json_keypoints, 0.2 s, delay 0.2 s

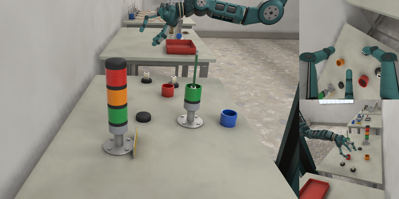R 618 6 211, 64 9 -76, -76 -10 -65, 80, tips 0 -49 153, 42 24 153, -42 24 153. Base. Camera 419 1092 424, 16 -89 -42, -98 -19 2
{"arm": {"points": [541.4, -4.4, 302.5, 656.2, 11.1, 243.3, 580.2, 0.8, 178.4], "thumb": [0.0, -48.6, 152.8], "index": [41.7, 24.1, 152.6], "middle": [-42.3, 24.4, 152.5]}, "base": [0.0, 0.0, 0.000]}

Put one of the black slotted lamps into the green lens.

{"arm": {"points": [542.0, -4.3, 282.0, 656.9, 11.4, 222.9, 580.6, 1.0, 157.9], "thumb": [0.0, -49.2, 152.3], "index": [41.3, 23.3, 152.5], "middle": [-42.1, 24.2, 152.5]}, "base": [-0.1, 0.0, 0.000]}
